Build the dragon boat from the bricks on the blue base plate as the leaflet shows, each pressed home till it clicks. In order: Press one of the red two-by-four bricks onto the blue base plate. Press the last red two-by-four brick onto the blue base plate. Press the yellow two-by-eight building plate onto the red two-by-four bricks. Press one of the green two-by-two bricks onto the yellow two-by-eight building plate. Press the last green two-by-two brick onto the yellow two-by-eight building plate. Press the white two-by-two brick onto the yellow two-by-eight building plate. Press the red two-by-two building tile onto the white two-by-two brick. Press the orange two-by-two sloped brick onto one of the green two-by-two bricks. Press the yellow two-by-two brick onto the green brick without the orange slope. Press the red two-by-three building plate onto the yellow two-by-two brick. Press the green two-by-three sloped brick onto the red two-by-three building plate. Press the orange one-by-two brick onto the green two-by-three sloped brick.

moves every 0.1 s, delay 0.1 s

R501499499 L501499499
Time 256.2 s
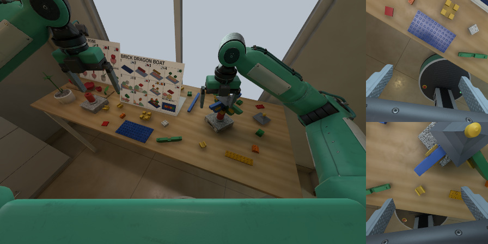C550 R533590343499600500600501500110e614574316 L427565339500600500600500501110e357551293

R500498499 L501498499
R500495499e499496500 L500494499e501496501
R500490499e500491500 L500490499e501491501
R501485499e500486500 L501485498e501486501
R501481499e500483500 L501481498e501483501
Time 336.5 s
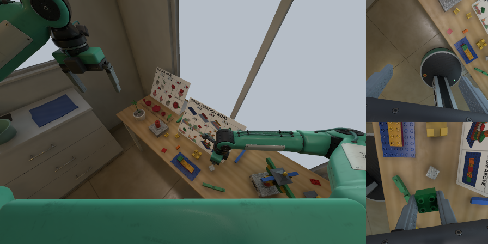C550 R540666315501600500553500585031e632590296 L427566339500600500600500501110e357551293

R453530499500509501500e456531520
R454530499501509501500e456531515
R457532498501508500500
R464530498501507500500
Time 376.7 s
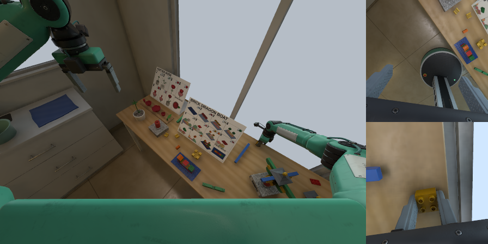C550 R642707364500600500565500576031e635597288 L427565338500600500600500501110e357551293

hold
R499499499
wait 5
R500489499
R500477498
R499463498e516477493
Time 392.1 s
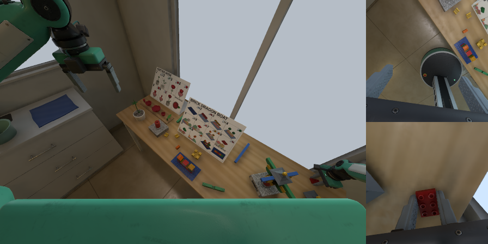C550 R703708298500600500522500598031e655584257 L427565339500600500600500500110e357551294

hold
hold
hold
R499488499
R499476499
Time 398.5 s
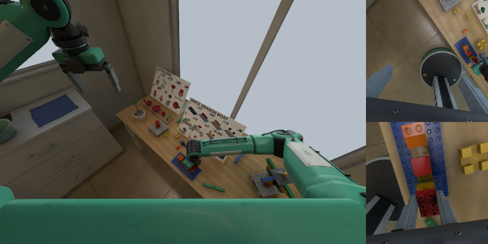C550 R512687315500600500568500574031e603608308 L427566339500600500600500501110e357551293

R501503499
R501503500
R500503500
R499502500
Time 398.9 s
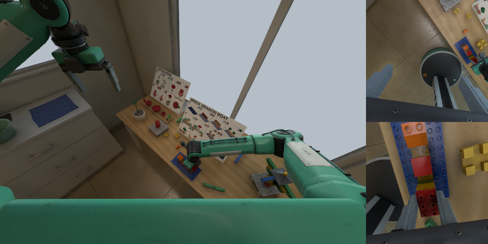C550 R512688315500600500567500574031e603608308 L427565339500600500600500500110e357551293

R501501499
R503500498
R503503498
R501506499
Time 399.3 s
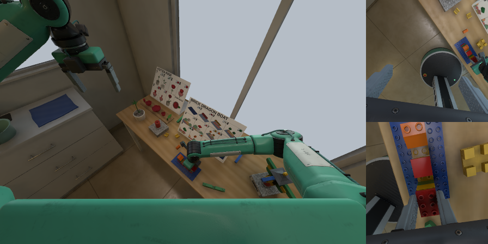C550 R512689315499600500567500574031e603609308 L427565339500600500600500500110e358551293

R500507499
R500508499
hold
hold
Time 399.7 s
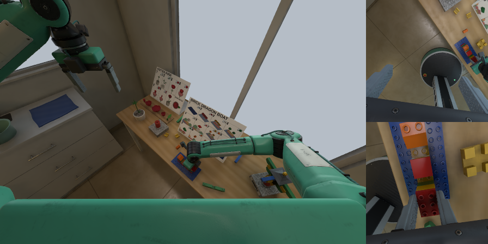C550 R512690315500600500567500574031e602609308 L427565339500600500600500501110e357551294

R501503499
R501500499500500501517
hold
R500500499500500500500
hold
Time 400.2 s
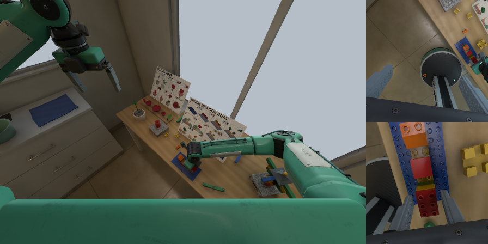C550 R512690315499600500567500574048e603609308 L427565339500600500600500500110e358551293

hold
hold
hold
R501490499
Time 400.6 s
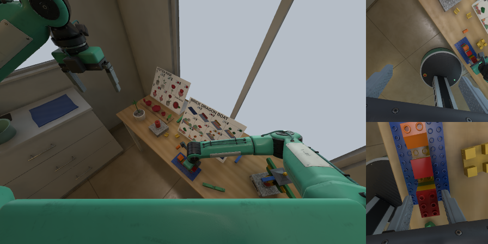C550 R512690315499600500567500574048e602609308 L427565339500600500600500500110e357551293

R503480497
R512478487500497500500
R523482475500494500500
R534489465500492500500e532489486
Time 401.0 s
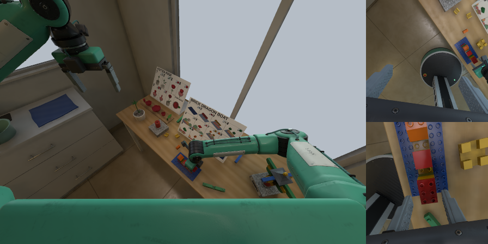C550 R515683311499600500565500576048e605607308 L427565338500600500600500501110e358551293

R538497459500491500500e535490482
R539501457500491500500
R539502458500491500500
R539501459500491500500
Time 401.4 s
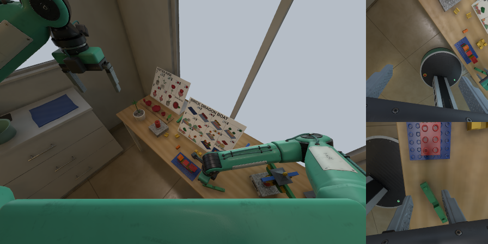C550 R531682295499600501555500584048e619603300 L427565339500600500600500500110e357551293

R539502458499491500500
R538502458499491499500e531488472
R538501457500491499500e531486470
R539501457500490500500e531484466
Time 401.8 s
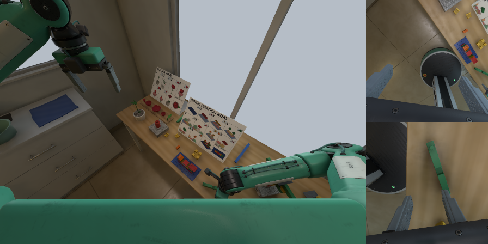C550 R547683277499600500543500590048e634599288 L427565339500600500600500500110e357551294

R539501458500490500500
R538501459500491499500
R538501458500491499500e529480453
R539502458500491500500e528476446
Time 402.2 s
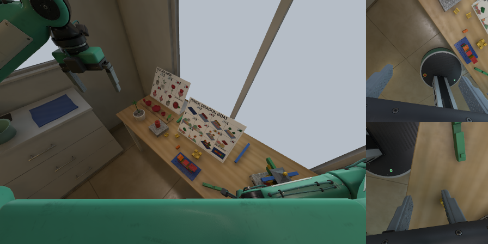C550 R563683260499600500530500595048e647592272 L427565339500600500600500500110e357551294

R539502458500491500500e525472443
R539501459500491500500
R539501459500491499500
R540501461500491499500
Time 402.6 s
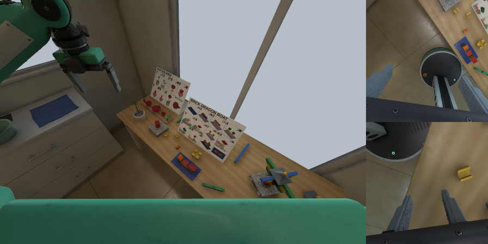C550 R580684243499600500517500599048e657581249 L427566339500600500600500500110e357551294

R542501463500491500500
R546501470500491500500
R550501476500491500500
R553501486499491500500
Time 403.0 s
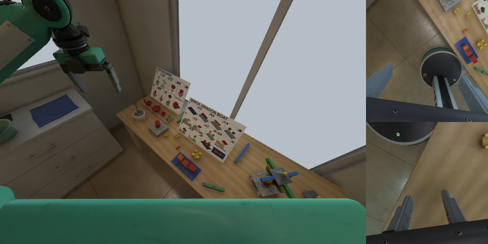C550 R599685228499600500503500600048e661563234 L427566339500600500600500500110e357551294

R555501496499491499500
R555501508500491499500
R552501516500491500500
R550501523500490500500
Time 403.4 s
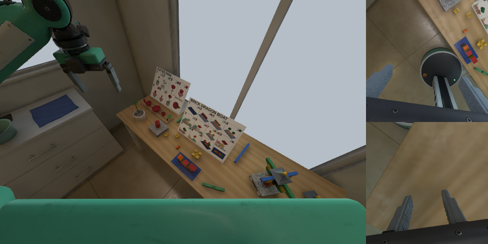C550 R622686229500600500490500599048e661547224 L427566339500600500600500500110e357551294

R547500527500490500500
R546500530500491500500
R545500531500491499500
R543501530500491499500e500497520
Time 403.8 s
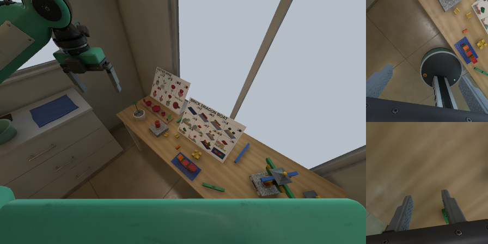C550 R645686242500600500475500597048e660540228 L427566339500600500600500500110e357551294

R540502528500491500500e500500520
R537504527500492500500e501505517
R535508525500492500500
R526512519500494500500
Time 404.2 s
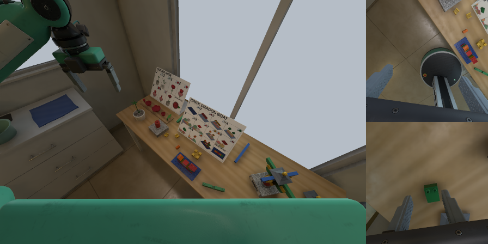C550 R661689254500600500463500593048e660542236 L427566339500600500600500500110e357551294

R513516509500496500500
R503513502
R500506499
hold
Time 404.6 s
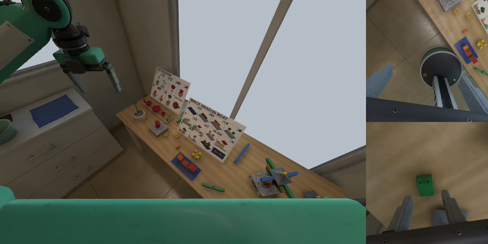C550 R665694256500600500460500592048e661548236 L427566339500600500600500500110e357551294

hold
hold
hold
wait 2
R498499499
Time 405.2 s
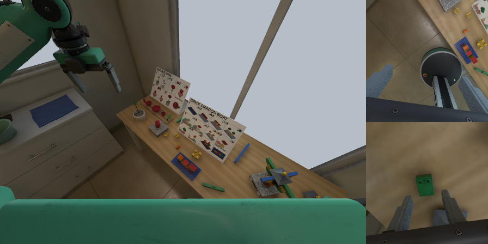C550 R665694256500600500460500592048e661548236 L427566339500600500600500501110e357551294

hold
R498499499
hold
hold
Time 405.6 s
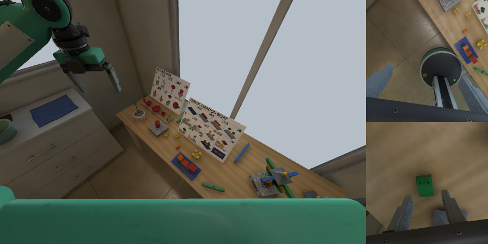C550 R664694256500600500460500592048e661548236 L427566339500600500600500500110e357551294

hold
R500505498500501500500
R500512497500502500500
R500520497500503500500
R500524498500503500500
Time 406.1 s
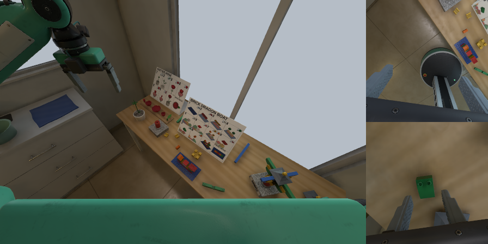C550 R665697256500600500461500592048e661550235 L427566339500600500600500500110e357551294

R500521498
R500515499
R500508499
R499504500
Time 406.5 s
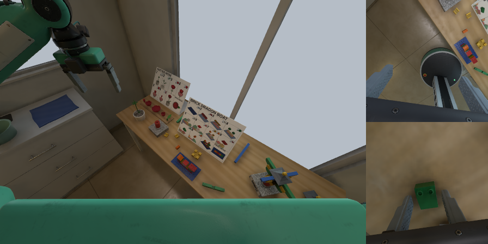C550 R665706255500600500464500593048e661561234 L427566339500600500600500500110e357551294

R500501499
R500500499
R499500499
R499500500500500500460
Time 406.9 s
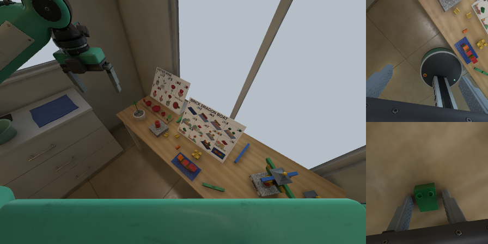C550 R665707255500600500464500593048e661561234 L427566339500600500600500500110e357551294

R499499500501500500460
R500498499501500500460
hold
R499499499
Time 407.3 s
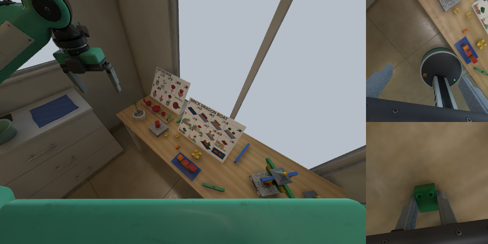C550 R665707255500600500464500593031e661561234 L427566339500600500600500501110e357551294

hold
hold
hold
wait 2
R499490499
